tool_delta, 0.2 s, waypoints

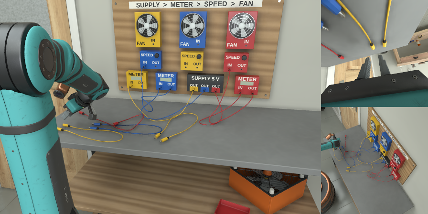R -406 439 1014, -68 66 32, -42 0 -91, 24. Camera 499, -1 37 93, 100 2 0

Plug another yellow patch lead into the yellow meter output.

R521499531
